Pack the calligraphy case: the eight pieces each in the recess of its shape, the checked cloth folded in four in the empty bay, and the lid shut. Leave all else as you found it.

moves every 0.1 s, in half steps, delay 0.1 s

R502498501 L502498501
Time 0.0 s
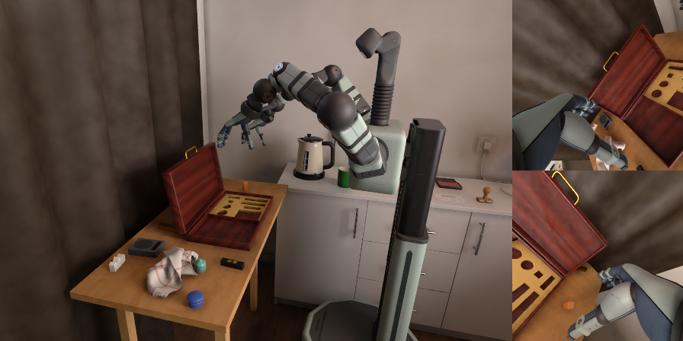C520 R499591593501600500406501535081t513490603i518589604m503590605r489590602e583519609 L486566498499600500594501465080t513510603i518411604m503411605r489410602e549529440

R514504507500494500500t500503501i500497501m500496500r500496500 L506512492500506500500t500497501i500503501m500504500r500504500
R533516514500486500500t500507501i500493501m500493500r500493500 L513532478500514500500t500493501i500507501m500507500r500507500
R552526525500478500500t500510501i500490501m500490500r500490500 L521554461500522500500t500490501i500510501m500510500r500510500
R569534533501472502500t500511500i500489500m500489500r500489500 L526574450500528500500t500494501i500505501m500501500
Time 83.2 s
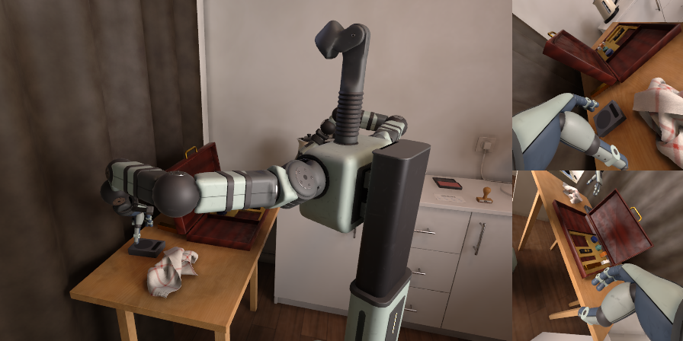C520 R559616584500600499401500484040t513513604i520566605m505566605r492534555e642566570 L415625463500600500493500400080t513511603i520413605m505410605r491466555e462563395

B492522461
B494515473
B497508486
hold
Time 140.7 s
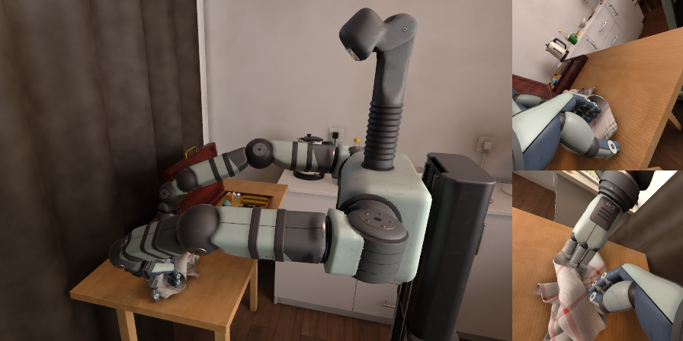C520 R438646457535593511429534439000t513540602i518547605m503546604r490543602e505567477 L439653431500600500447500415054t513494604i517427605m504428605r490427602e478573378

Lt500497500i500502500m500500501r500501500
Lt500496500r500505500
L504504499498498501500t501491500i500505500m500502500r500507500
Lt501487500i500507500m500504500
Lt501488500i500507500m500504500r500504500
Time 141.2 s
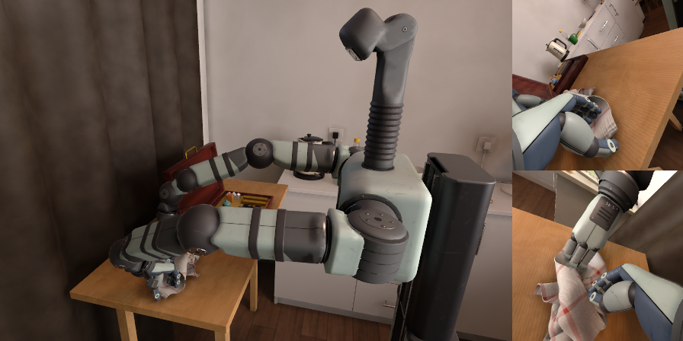C520 R438646457535593511429534439000t513540602i518547605m503546604r490543602e505567477 L439653432500600501448501415047t513489604i517430605m504429605r490432602e478573377

L503506497t500490499i500507500m500505500r500503500
Lt500492499i500506500m500505500r500505500
Li500506500m500505500r500505500
Lt500496500i500506500m500505500r500505500
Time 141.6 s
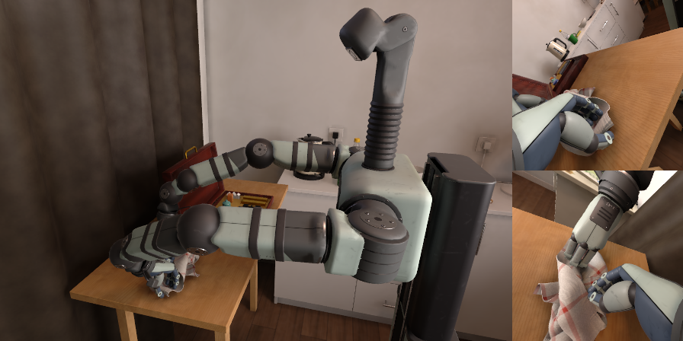C520 R438646457535593511429534439000t513540602i518547605m503546604r490543602e505567477 L439653432500600501448500415030t513478603i517435605m503434605r490437602e478573377

Lt500496499i500507499m500504499r500504500
Lm500504499r500504500
L503504497t500495499i500507499m500504500r500504500
L503504497
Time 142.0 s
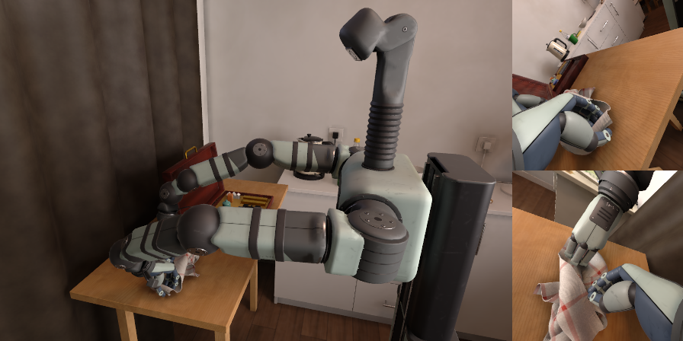C520 R438646457535593511429534439000t513540602i518547605m503546604r490543602e505567477 L439653432500600501448501415021t513474603i517441604m504439604r490442602e478573377

Lt500496500i500505500
Lt500497500i500504500m500503500r499503500
L503506497t500497500i500504500
Lt500497499i500504499m500503500r500504500
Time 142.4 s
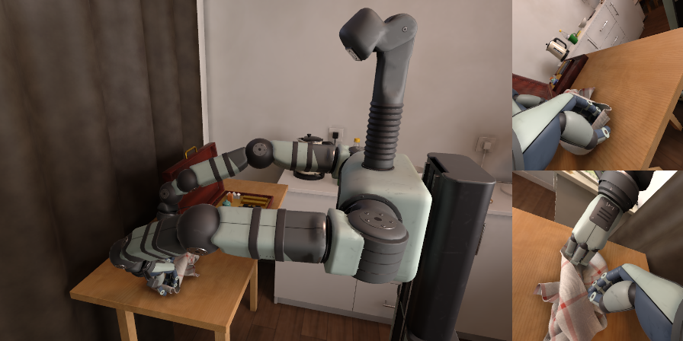C520 R438646457535593511429534439000t513540602i518547605m503546604r490543602e505567477 L439653432500600500448500415013t513469602i517445604m504443604r490445602e478573377

Lt500497499i500504499m500503500
Lt500497499r500503500
Li500502500m500502500
hold
Lt500499500i500502500r500501500
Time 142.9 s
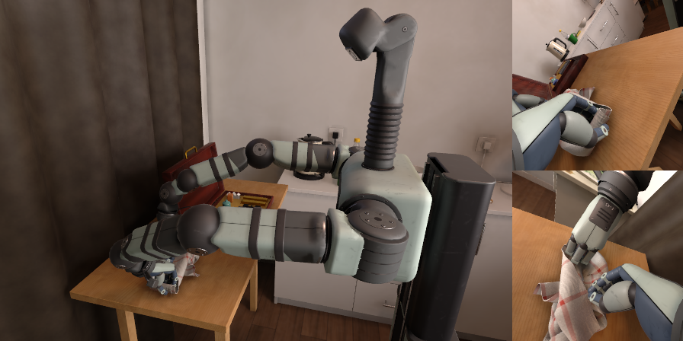C520 R438646457535593511429534439000t513540602i518547605m503546604r490543602e505567477 L439654432500600500448500415005t513466601i517450604m504447604r489449602e478573377

Lt500499500m500501500r500501500
hold
Lt500498500r500501500
Li500501500m500501501r500501500
hold
Li500502500r500501500
Lt500498499m500501500r500502500
L502498499500500500500i500503500
L501500498m500501500
Rt500493503i500502501m500501501
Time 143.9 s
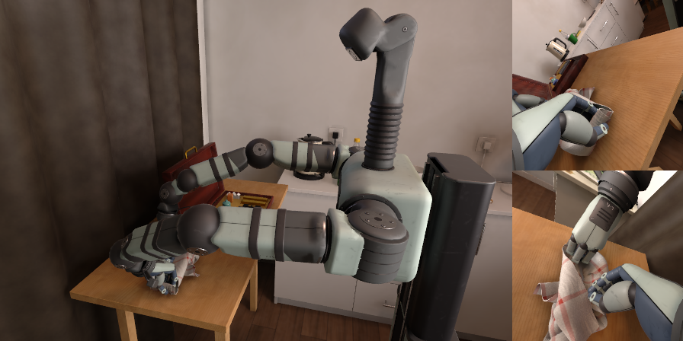C520 R438646457535593511429534439000t513540602i518547605m503546604r490543602e505567477 L439653432500600500448500415001t513464602i517451604m504449604r489452602e478573377

Rt500497503i500498501m500498501r500496500 L505500497498500499500t500497499
Rt500499502i500497501m500496501r500495500 Lm500501500
Rt500504500i500495500m500495500 Lr500501500
Rt500505500i500493499m500495500 Li500502499
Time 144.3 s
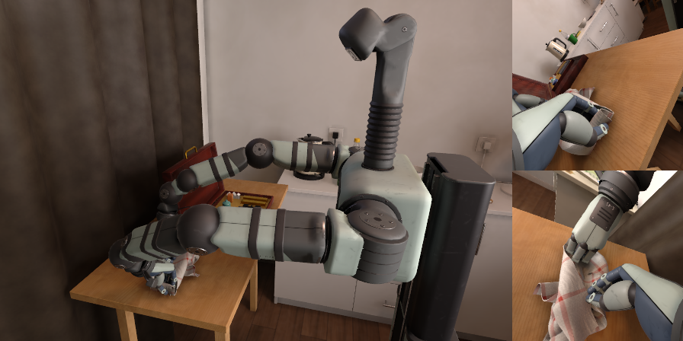C520 R438646457535593511429534439000t513536605i518546606m503545605r490541602e505567477 L439653431501600500448500415001t513465602i517452604m504450604r489452602e478573378

Ri500493498m500494499 L504498499
Ri499497499m500499499
Rt501510497i499494498m500497498
Rt501514495i498492497m500496498
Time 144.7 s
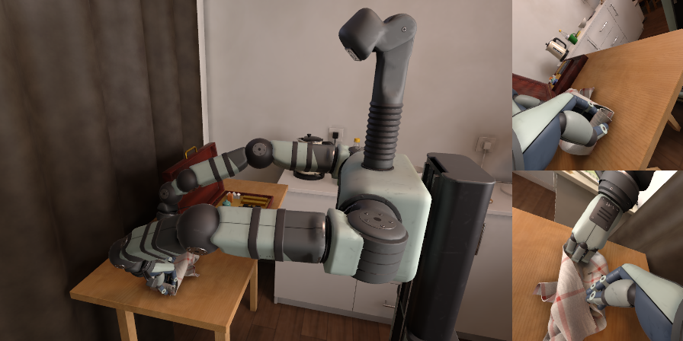C520 R438646457535593511429534439000t512536606i518544606m503541606r490538602e505567477 L439653431501600500448500415001t513464602i517452604m504451604r489453602e478573378

Rt502516494i499490496m501495498
Rm501495498
R504488501t502511496i499493497m501498498r499502501 L502488501
R504468501t501497500i499504500m500508501r499507500 L504466501
R507454502501502502500t501484501i500515501m500515501r499521501 L504450499500496500500
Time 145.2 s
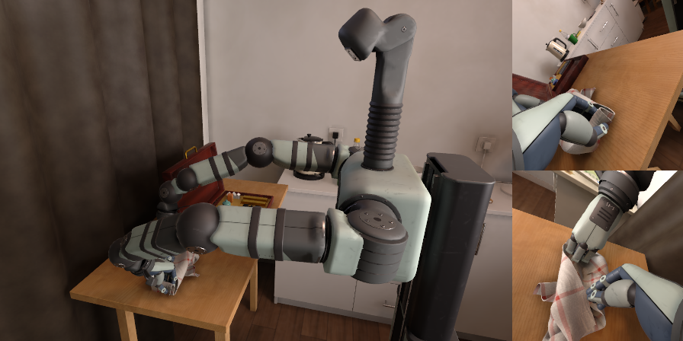C520 R438645457535593511429534439000t512539605i518544606m503542606r490539602e505566478 L439652432501600499448500415001t513464602i517452604m504450604r489453602e478572378

R510452506501508504500t501481500i500519499m500522501r500521500 L506446498501492502500
R511456509500514506500t500479499i500516499m500515499r500515500 L506448498500484500500
R510462514501522510500t500486499m500509499r501508499 L505450497500474500500
R510466516502526514500m500503499r501505499 L505452497500468500500
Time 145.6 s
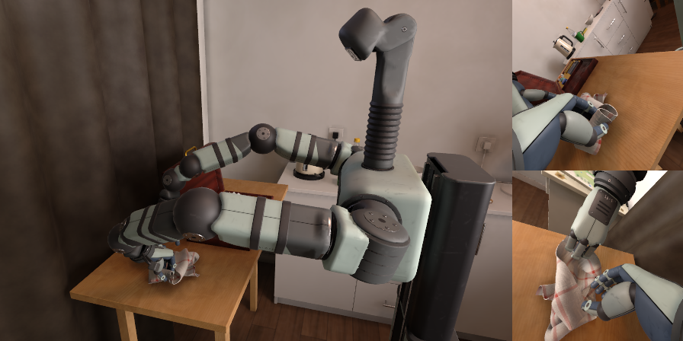C520 R439635459532594509423531444029t513520605i518562605m503561606r489560603e508557482 L439641431501600500456500410001t513464602i517452604m504450604r489453602e479563373

R510466516502526514500t500497500 L508450498500466500500
R510466516502528514500 L507450496500466500500
R510466516502528514500r500501500 L507450496501466502500
R511466518502526514500 L507452496501466502500
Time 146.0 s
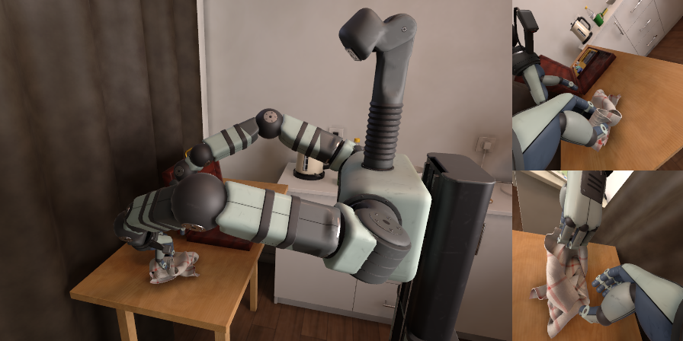C520 R440628462523597505410523463036t513515604i518563605m503563605r490564602e512547490 L440630430500600500480500402001t513464602i517452604m504450604r489453602e481553364

R510468516501526512500 L506454498500468500500
R510474514501522510500 L505462497500474500500
R506482509500516508500 L503472497500480500500
R503488505502510506500 L504482499500488500500
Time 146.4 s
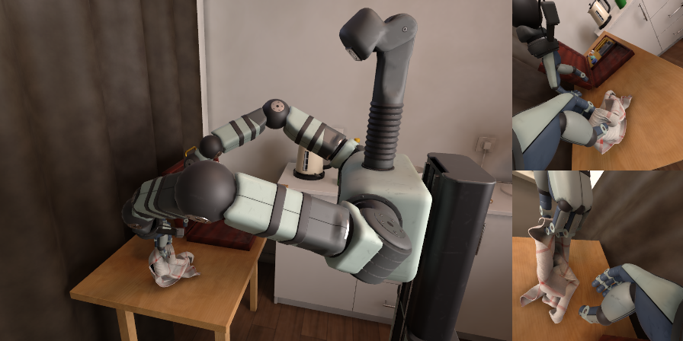C520 R442622465515599502403515479036t513515604i518563605m503563605r490564602e517541495 L441621429500600501503501400000t513464602i517452604m504450604r489453602e484545357

hold
hold
L502498499
Le496508501
R504498501
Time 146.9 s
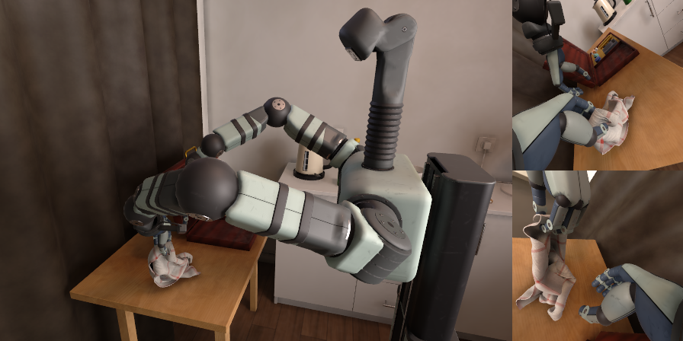C520 R442621465513599503403514482036t513515604i518563605m503563605r490564602e518539495 L441620429500600501506501400000t513464602i517452604m504450604r489453602e485544356

hold
hold
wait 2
R500500500
hold
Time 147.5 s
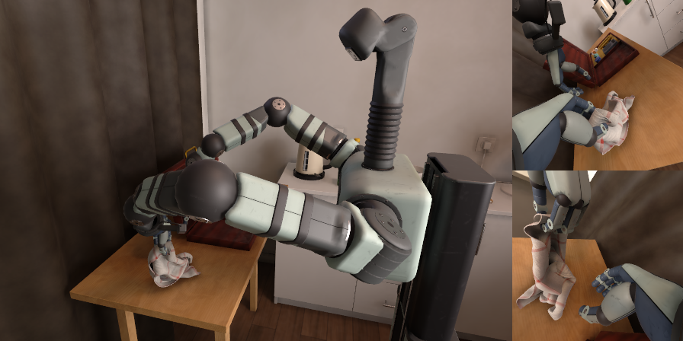C520 R442621465513599503403514482036t513515604i518563605m503563605r490564602e518539495 L441620429500600501506501400000t513464602i517452604m504450604r489453602e485544356

hold
hold
R508500500494500500500t500498500i500502500m500502500r500502500 L507490502498508501500
R515502500489500499500 L511482501500516500500
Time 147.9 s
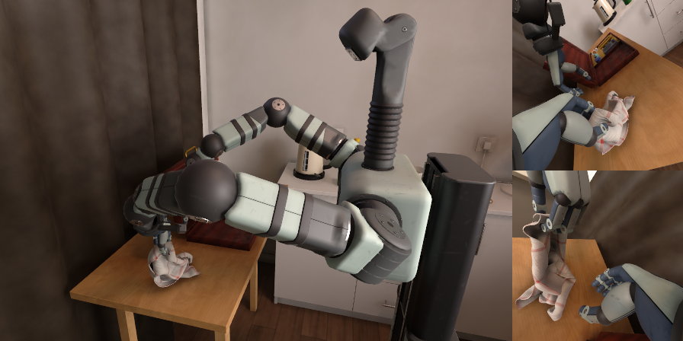C520 R442621465513599502403514482036t513515604i518563605m503563605r490564602e518540495 L441620429500600500505500400000t513464602i517452604m504450604r489453602e485544356

R521502502484500500500 L515474502500524500500
R525502501480502501500 L519468501500532500500
R528504503477502500500 L521464502500536500500
R528506503479502499500e516526550 L521464502500536500500
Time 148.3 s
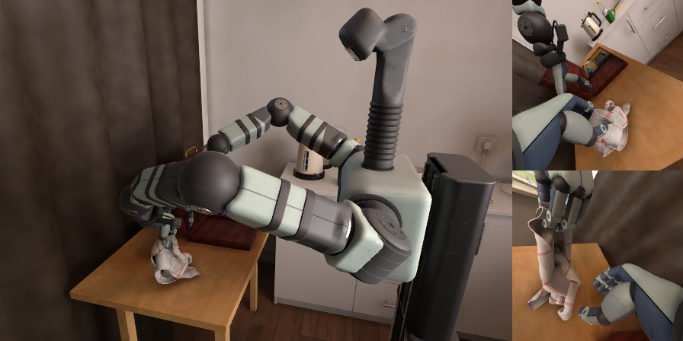C520 R446622465513598489402511481039t513513604i518565605m503565605r490566602e521541502 L444614430500600500485500401000t513464602i517452604m504450604r489453602e486542357

R527506501479502499500e517526547 L521464502500534500500
R525506501477502500500 L519464503500534500500
R527504501477500500500 L519464501500536500500
R527504501477500500500 L521464501500536500500
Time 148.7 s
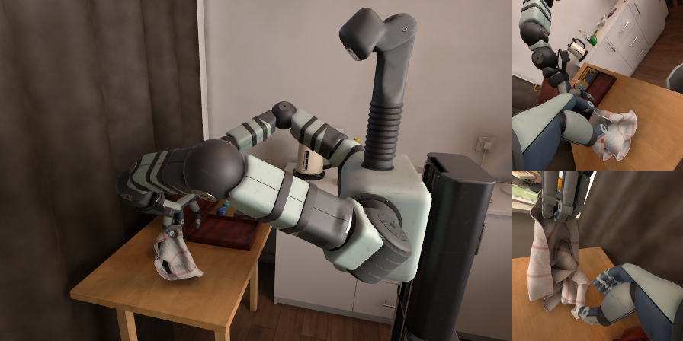C520 R451624465513595473402508481039t513513604i518565605m503565605r490566602e525545513 L448606430500600500459500409000t513464602i517452604m504450604r489453602e487538361

R527504499477502500500 L521464501500534500500
R527506499479502499500 L521464502500534500500
R527506501479502499500 L521464502500536500500
R527506501477500500500 L519464501500534500500
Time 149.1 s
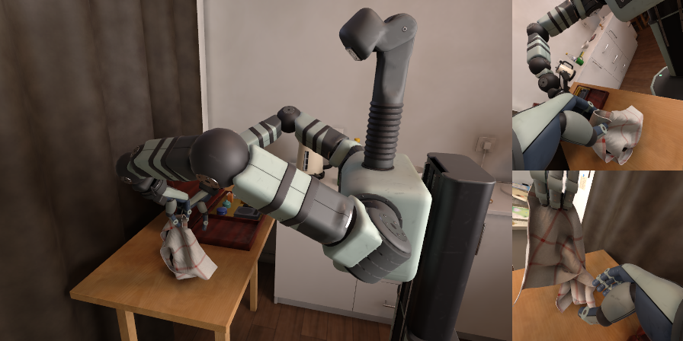C520 R457625464513589457402505481039t513513604i518565605m503565605r490566602e531550521 L452599431500600500437500423000t513464602i517452604m504450604r489453602e489535366

R527506499477500500500 L519464501500534500500
R525506500477502500500 L521466501500536500500
R527506499479502499500 L520466499500534500500
R525506500482502501500 L518468499500532500500
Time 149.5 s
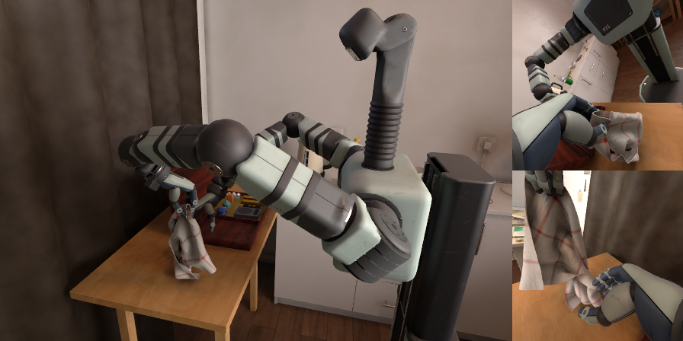C520 R462626464513581442402502481039t513513604i518565605m503565605r490566602e536556528 L456591431500600500418500442000t513464602i517452604m504450604r489453602e490533372

R520504499485500500500 L515474500500524500500
R514502498490500501500 L510482499500516500500
R507500496494500500500 L505490497500508500500
R503500497
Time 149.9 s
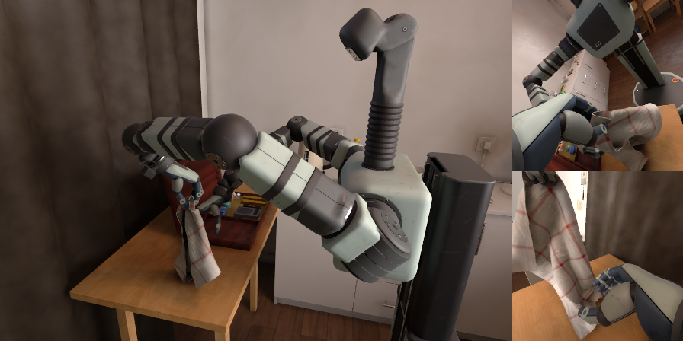C520 R466626464512575434402500482039t513513604i518565605m503565605r490566602e540560532 L459586432500600500410499456001t513464602i517452604m504450604r489453602e491531375

hold
L503500497
hold
hold
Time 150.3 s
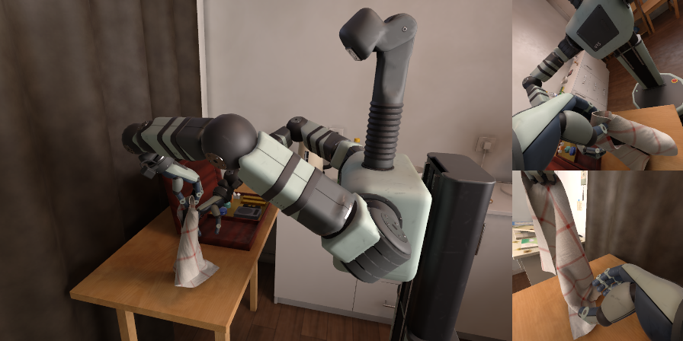C520 R466627464513574434402500482039t513513604i518565605m503565605r490566602e540561532 L459586432500600500410500457001t513464602i517452604m504450604r489453602e492531376

R501498498
R501498496 L503500495
hold
hold
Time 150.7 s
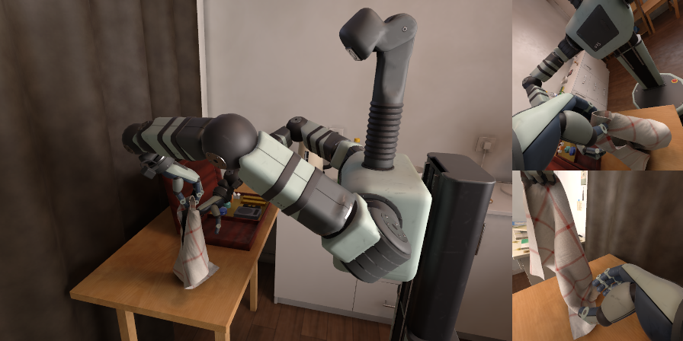C520 R466626463513574434402500482039t513513604i518565605m503565605r490566602e540561532 L459586431500600500410500456001t513464602i517452604m504450604r489453602e492531375

hold
hold
hold
hold
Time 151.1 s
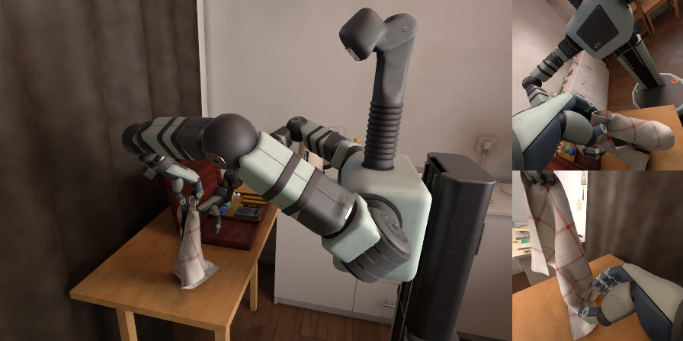C520 R466626463513574434402500482039t513513604i518565605m503565605r490566602e540561532 L459586431500600500410500456001t513464602i517452604m504450604r489453602e492531375

hold
hold
hold
hold
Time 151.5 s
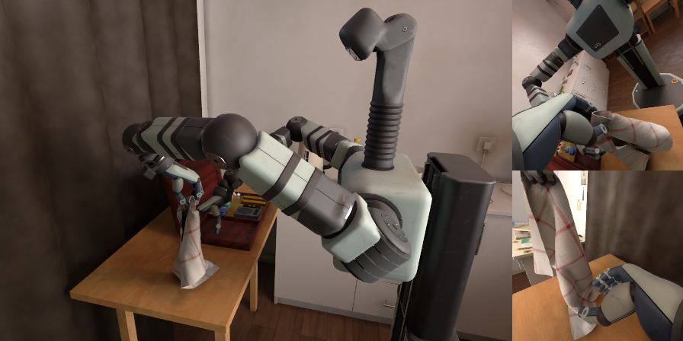C520 R466626463513574434402500482039t513513604i518565605m503565605r490566602e540561532 L459586431500600500410500456001t513464602i517452604m504450604r489453602e492531375

hold
hold
hold
hold
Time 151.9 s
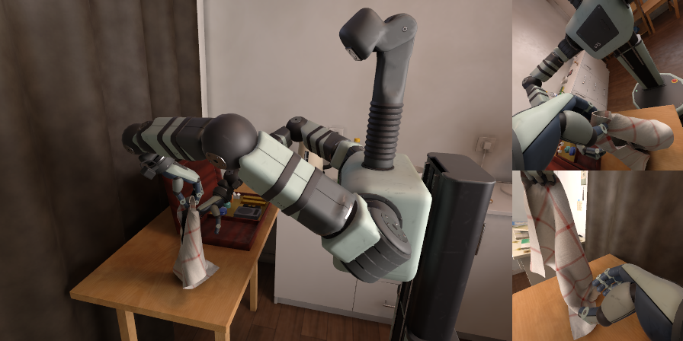C520 R466626463513574434402500482039t513513604i518565605m503565605r490566602e540561532 L459586431500600500410500456001t513464602i517452604m504450604r489453602e492531375

hold
hold
hold
hold
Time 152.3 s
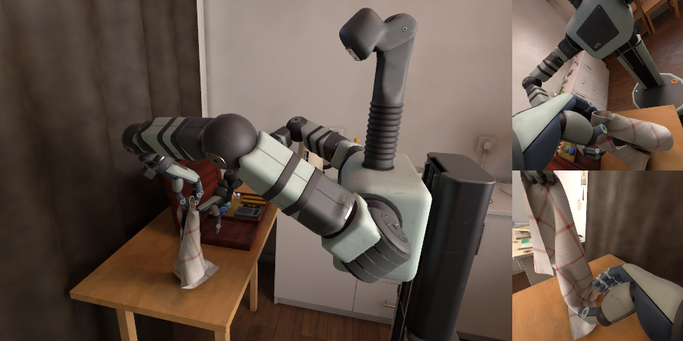C520 R466626463513574434402500482039t513513604i518565605m503565605r490566602e540561532 L459586431500600500410500456001t513464602i517452604m504450604r489453602e492531375

hold
hold
hold
hold
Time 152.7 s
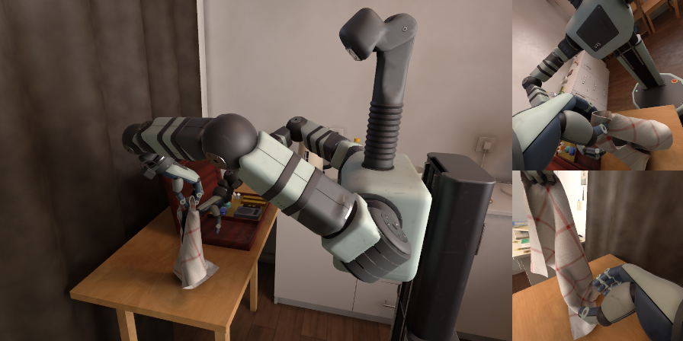C520 R466626463513574434402500482039t513513604i518565605m503565605r490566602e540561532 L459586431500600500410500456001t513464602i517452604m504450604r489453602e492531375

hold
hold
hold
hold
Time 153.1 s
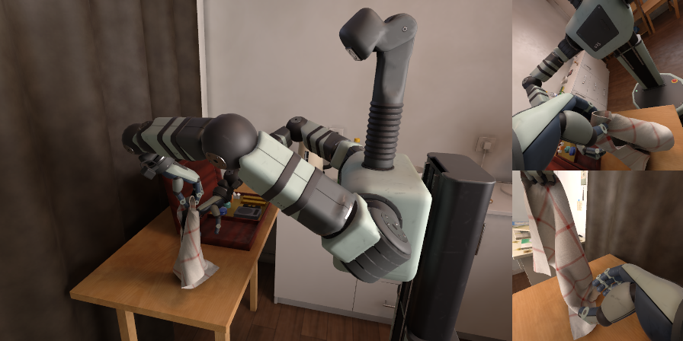C520 R466626463513574434402500482039t513513604i518565605m503565605r490566602e540561532 L459586431500600500410500456001t513464602i517452604m504450604r489453602e492531375

hold
hold
hold
hold
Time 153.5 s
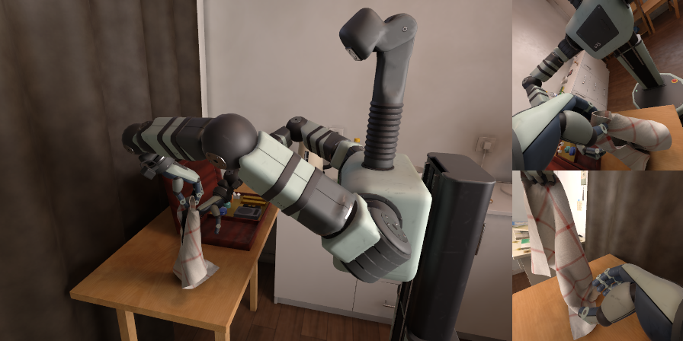C520 R466626463513574434402500482039t513513604i518565605m503565605r490566602e540561532 L459586431500600500410500456001t513464602i517452604m504450604r489453602e492531375

hold
hold
hold
hold
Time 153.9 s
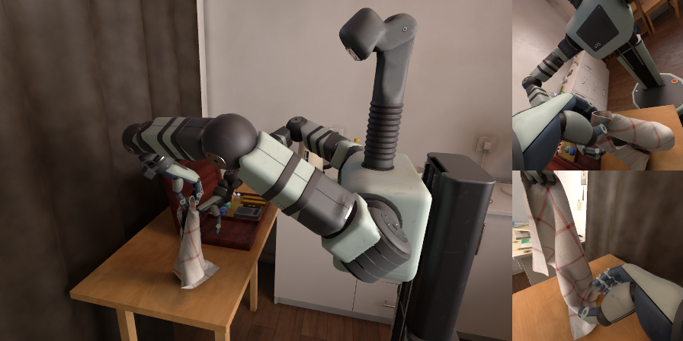C520 R466626463513574434402500482039t513513604i518565605m503565605r490566602e540561532 L459586431500600500410500456001t513464602i517452604m504450604r489453602e492531375

hold
hold
hold
hold
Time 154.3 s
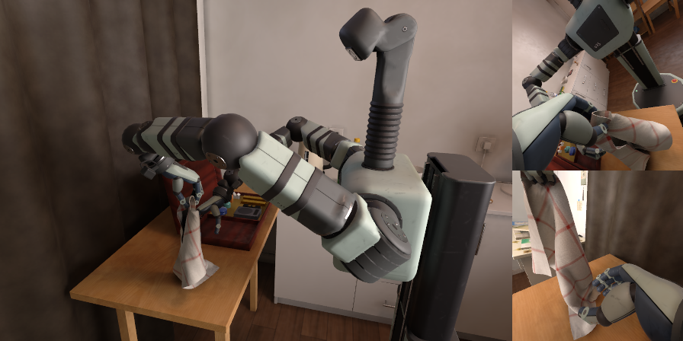C520 R466626463513574434402500482039t513513604i518565605m503565605r490566602e540561532 L459586431500600500410500456001t513464602i517452604m504450604r489453602e492531375

hold
R521498494496506501500t500503500i500497500m500497500r500497500 L507498494502508499500
R544496492494510502500t500505500i500498500m500498500 L512500491502514499500
R559494490492514500500t500502500i500499500r500499500 L517500487500520500500
R564494485489516499500t500502500i500499500m500499500r500499500 L521500484500524500500
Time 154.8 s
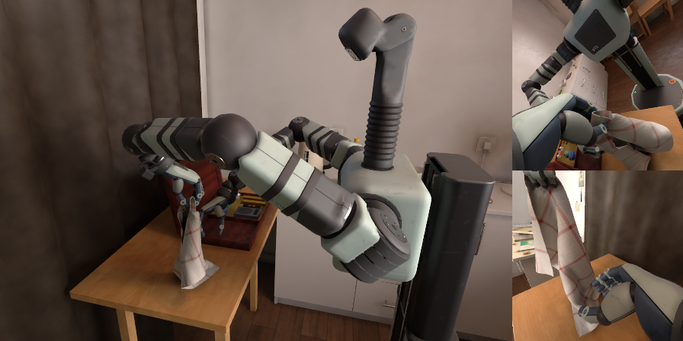C520 R470626462510573432401499486036t513515604i518564605m503564605r490564602e544561535 L460587430500600500408500461001t513464602i517452604m504450604r489453602e492531375

R562496477487518499500t500499500 L520500482500526500500
R556496470486520502500 L518502481500526500500
R545496461488520501500 L518502481500526500500
R534496456489516499500 L520502480500526500500
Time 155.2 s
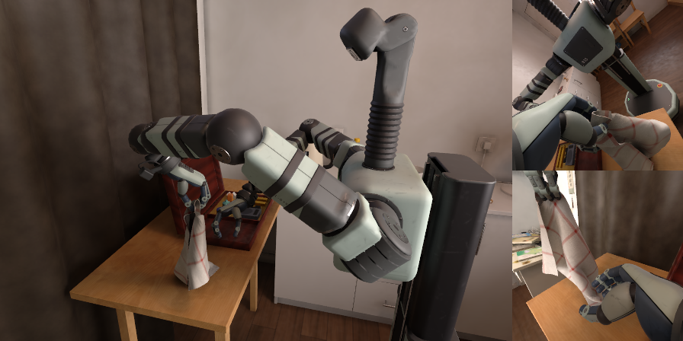C520 R482625458500566425400499499034t513516604i518563605m503563605r490563602e554565540 L464587427500600500402500479001t513464602i517452604m504450604r489453602e493529376

R521498449489514499500e480522495 L520500480500524500500
R513498447490514501500e468522488 L518502481500524500500e513488511
R508498452492514500500 L513500486500520500500
R504498462494510500500 L509498489500512500500
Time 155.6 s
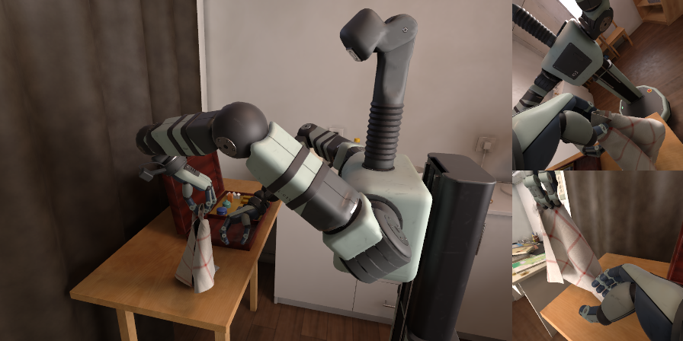C520 R487624448490560420401500512034t513516604i518563605m503563605r490563602e551569539 L467588424500600500400500498001t513464602i517452604m504450604r489453602e496526377

R502500477496504501500 L507500494500506500500
hold
R501498498
hold
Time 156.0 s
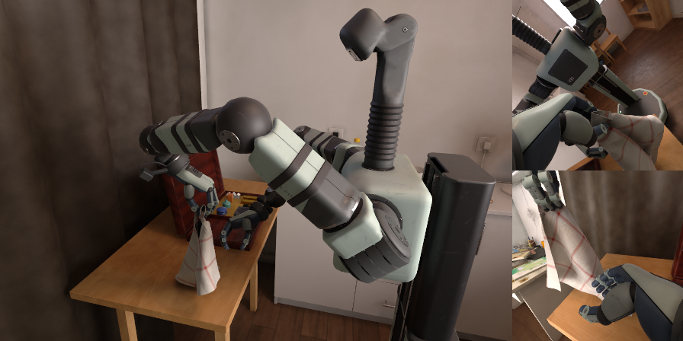C520 R487624442487557419401500516034t513516604i518563605m503563605r490563602e546570537 L468588423500600500400500504001t513464602i517452604m504450604r489453602e497525378

hold
hold
hold
hold
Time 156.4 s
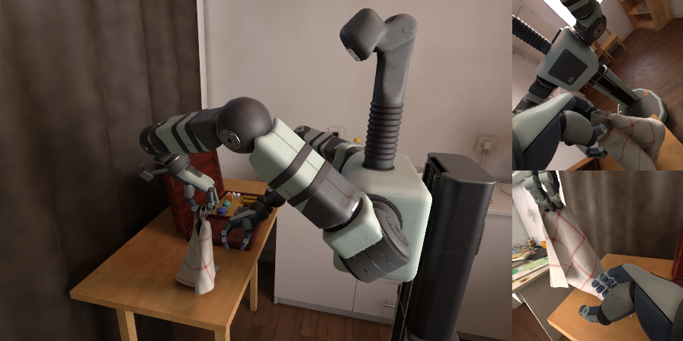C520 R487624443487557419401500516034t513516604i518563605m503563605r490563602e546570537 L468588423500600499400500504001t513464602i517452604m504450604r489453602e497525378

hold
hold
hold
hold
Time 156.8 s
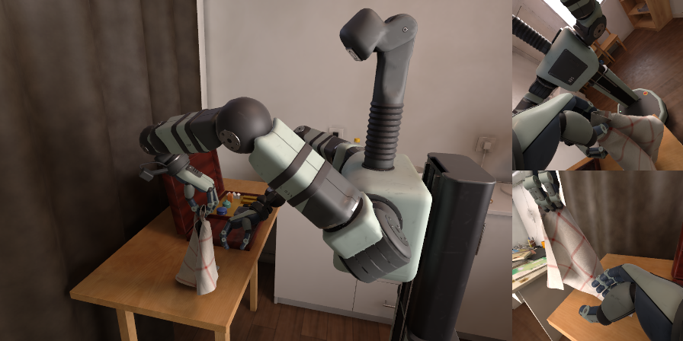C520 R487624443487557419401500516034t513516604i518563605m503563605r490563602e546570537 L468588423500600499400500504001t513464602i517452604m504450604r489453602e497525378

hold
hold
hold
hold
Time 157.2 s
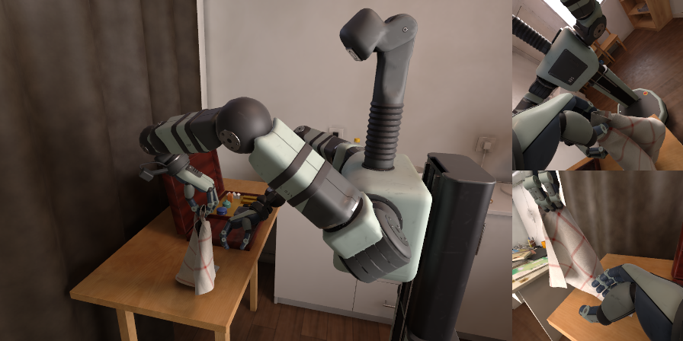C520 R487624443487557419401500516034t513516604i518563605m503563605r490563602e546570537 L468588423500600499400500504001t513464602i517452604m504450604r489453602e497525378

R500502492494508502500t500502500i500498500m500498500r500498500
R497504482489514505500t500504500i500499500m500499500
R497504472485520506500t500508499i500496500m500497500
R497504466481524507500t500501500i499500500m500499500
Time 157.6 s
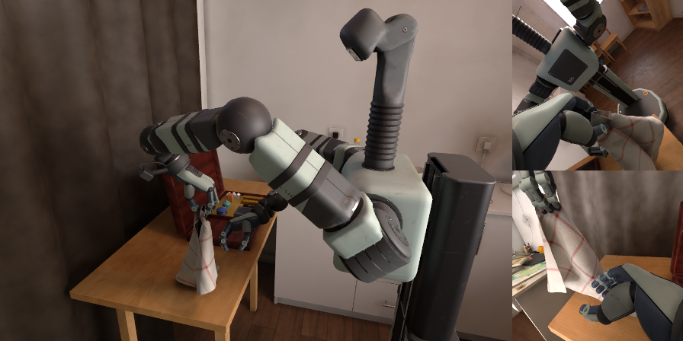C520 R486624440480552417403499523031t513518605i518561605m503561605r490561602e544574536 L468588423500600499400500504001t513464602i517452604m504450604r489453602e497525378

R500506463478526510500i500499500
R501504465478528510500i500501500
R502502470479526508500 L503498497
R504500476483524507500
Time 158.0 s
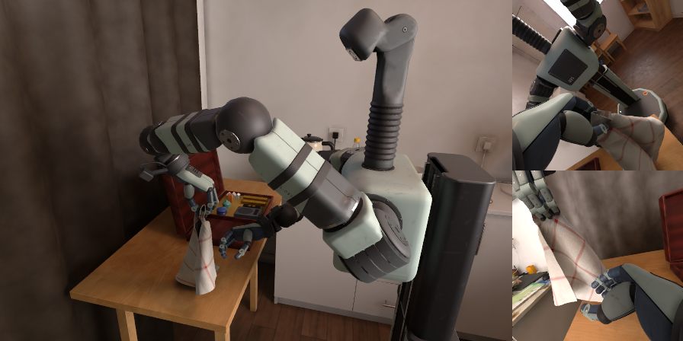C520 R485625433461538416409499542029t513519604i518561605m503560605r490561602e538594529 L468588423500600499400500504001t513464602i517452604m504450604r489453602e497525378

R498498478489516505500
R492498477494508502500
R485498475
R481498476
